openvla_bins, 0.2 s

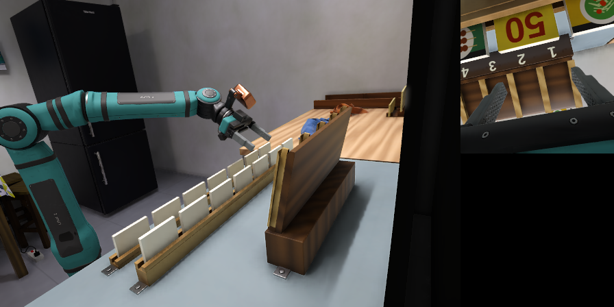R 90 -38 839, 74 59 -32, 57 -31 76, 97. Camera 373, -11 -95 -30

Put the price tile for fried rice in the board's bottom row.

129 143 132 128 128 128 225
